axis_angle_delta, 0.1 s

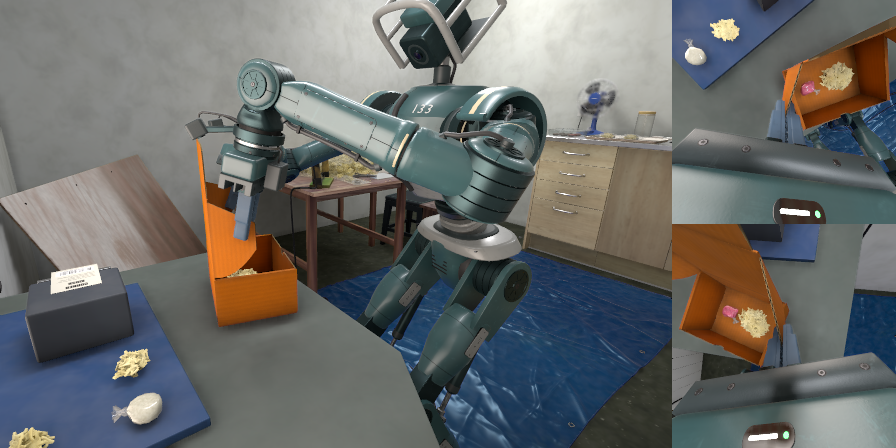R 523 -28 153, 44 27 -86, 52 -85 0, 1. L 541 212 171, 19 -13 -97, -58 -81 0, 1. Base. Camera 639 764 358, -39 -87 -31, -91 41 1

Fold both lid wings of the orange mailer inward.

right position: -0.5 1.1 0.0; rotation: -0.05 0.02 -1.00 9.3; gripper: 0.0
left position: -0.5 -0.9 0.0; rotation: -0.04 -0.01 1.00 9.5; gripper: 0.0
base: 0.0 0.0 0.0
